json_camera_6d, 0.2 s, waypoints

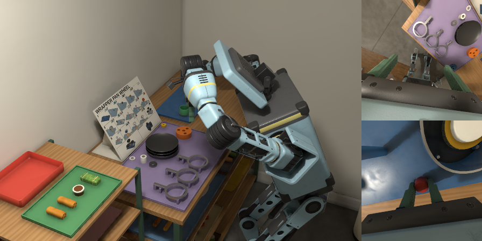R 134 -141 2710, -1 85 53, 44 -47 76, 30. L 38 -39 1786, -1 84 54, -7 -54 84, 110. Base. Camera 2193, 0 -84 -54
{"right": {"position": [0.134, -0.141, 2.710], "rotation": [-0.896, -0.243, 0.371, 0.443, -0.475, 0.760], "gripper": 0.030}, "left": {"position": [0.038, -0.039, 1.786], "rotation": [-0.997, 0.031, -0.064, -0.070, -0.538, 0.840], "gripper": 0.110}, "base": [0.000, 0.000, 0.000]}

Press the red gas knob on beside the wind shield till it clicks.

{"right": {"position": [0.134, -0.141, 2.711], "rotation": [-0.896, -0.243, 0.371, 0.443, -0.474, 0.761], "gripper": 0.020}, "left": {"position": [0.039, -0.038, 1.786], "rotation": [-0.997, 0.031, -0.064, -0.070, -0.538, 0.840], "gripper": 0.110}, "base": [0.000, 0.000, 0.000]}
